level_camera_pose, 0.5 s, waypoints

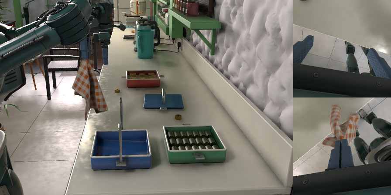R -211 237 1093, -1 100 0, -39 0 -92, 1. L -184 319 1394, 0 100 1, 16 1 -99, 110. Base. Camera 534, 0 34 94, 100 0 0
R447559523499600500461500408001 L454580598500600501516501401110 B500500500

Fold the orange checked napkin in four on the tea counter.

R447567543500600500500500400000
